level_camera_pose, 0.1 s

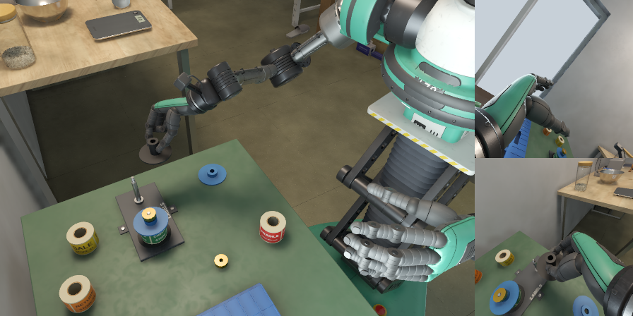R -187 588 629, -38 80 -47, -76 2 65, 8, tips 16 31 124, 16 63 125, 7 45 62, -10 43 56, -22 42 51. L 163 372 280, -88 2 47, 45 34 82, 96, tips 15 12 123, 21 -106 124, 4 -106 125, -13 -107 122, -28 -104 102. Camera 749, 0 71 70, 100 0 0
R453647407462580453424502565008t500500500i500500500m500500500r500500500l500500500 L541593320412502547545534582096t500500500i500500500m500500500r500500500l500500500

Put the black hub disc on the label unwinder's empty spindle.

R452650411461580454426502567000t502522492i503478491r500499500l501499500
